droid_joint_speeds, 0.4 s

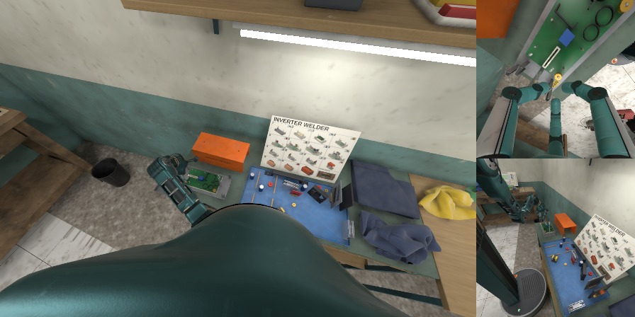R joints -55 20 91 -31 -80 -129, 394 359 106, 5 9 -99, -100 -4 -5, 25, tips 0 -21 152, 18 10 152, -18 11 153. Torso joints 762. Base. Camera 98 14 824, 53 10 -84, 19 -98 0

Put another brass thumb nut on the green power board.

[0.00, 0.00, -0.02, 0.00, 0.01, 0.01, 0.83, 0.000, 0.000, 0.000, 0.000, 0.000, 0.000, 0.000, 0.000, 0.000, 0.032, 0.000, 0.000, 0.000]
